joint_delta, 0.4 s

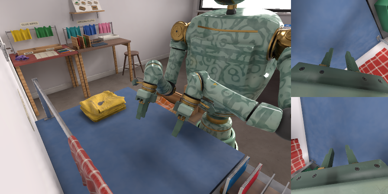R joints 23 2 -19 123 119 148 29, 468 -149 912, 43 2 -90, -85 -34 -41, 35. L joints 67 23 -79 119 79 -117 57, 441 34 914, 42 -9 -90, 85 39 35, 38. Torso joints 324. Base. Camera 869 353 1376, -57 -66 -50, -74 67 -4

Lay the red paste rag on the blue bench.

R515477508487498483516503 L509515510497490515453500 B500500500
